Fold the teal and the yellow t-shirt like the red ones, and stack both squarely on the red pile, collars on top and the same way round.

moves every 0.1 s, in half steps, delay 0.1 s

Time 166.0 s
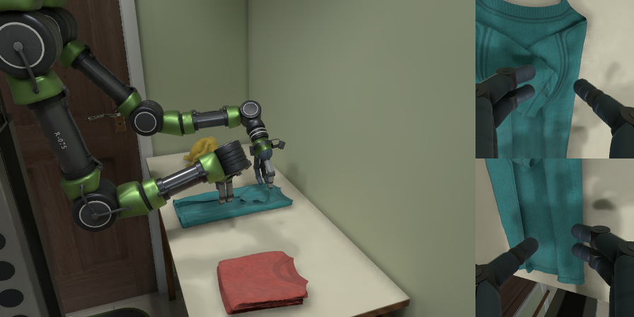C524 R485640503493592538531538413035t500474646i512525647m488525647e413612441 L520645529513598486531482406040t500529645i512472646m488472646e421592545

R584494518491502491500 L497492568501500494500t500499500i500499500m500499500
R582496519491502491500 L498494558503500494500t500500499i500501500m500502500
R580498519491502491500 L502496547t500499499i500502500
R578500523491500491500 L503498537503500496500t500496499
R573504524493500491500 L506502531501500496500t500499500
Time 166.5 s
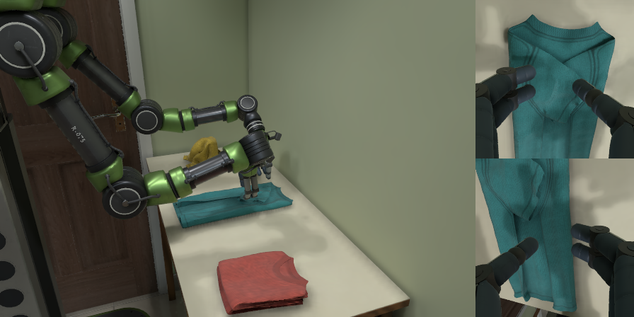C524 R504640507500595531532530410034t500474646i512525647m488525647e429607446 L520643543517598487530483406038t500528645i512472646m488473646e420592551

R571508530493502491500 L506504529t500497500i500502500m500502500
R568512534493502491500 L506506527501500496500t500501500i500501500m500501500
R568516538493502491500 L507506525503498496500
R563520541495502491500 L507510521t500501500
R559522540495502493500 L508510517503498496500
